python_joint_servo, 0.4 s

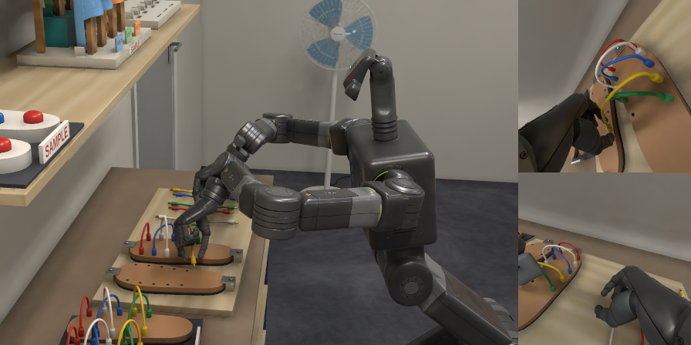R joints 86 48 -72 125 53 -73 95, 497 -86 86, 7 47 -88, 99 -15 0, 9, tips 15 29 124, 15 64 125, 6 43 75, -10 40 66, -22 39 59. L joints 107 29 -96 106 58 -103 73, 525 160 69, -9 41 -91, -99 -15 3, 10, tips 15 -29 124, 15 -64 125, 7 -44 74, -10 -41 66, -21 -39 60. Torso joints 193. Base. Camera 469 1746 911, -6 -93 -37, -100 5 3
right.servo_j([1.503, 0.842, -1.254, 2.180, 0.921, -1.282, 1.654])
right.gripper.move(0.009)
right.move_thumb(0.015, 0.029, 0.124)
right.move_index(0.015, 0.064, 0.125)
right.move_middle(0.006, 0.043, 0.075)
right.move_ring(-0.010, 0.040, 0.066)
right.move_little(-0.022, 0.039, 0.059)
left.servo_j([1.869, 0.513, -1.682, 1.855, 1.013, -1.803, 1.273])
left.gripper.move(0.010)
left.move_thumb(0.015, -0.029, 0.124)
left.move_index(0.015, -0.064, 0.125)
left.move_middle(0.007, -0.044, 0.074)
left.move_ring(-0.010, -0.041, 0.066)
left.move_little(-0.021, -0.039, 0.060)
torso.move(0.193)
base.move(0.000, 0.000, 0.000)

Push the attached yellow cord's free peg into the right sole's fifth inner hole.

right.servo_j([1.501, 0.843, -1.255, 2.179, 0.920, -1.281, 1.654])
right.move_middle(0.006, 0.043, 0.074)
right.move_little(-0.021, 0.039, 0.058)
left.servo_j([1.859, 0.514, -1.686, 1.856, 1.005, -1.798, 1.277])
left.gripper.move(0.006)
left.move_thumb(0.015, -0.034, 0.124)
left.move_index(0.015, -0.061, 0.125)
left.move_middle(0.007, -0.044, 0.073)
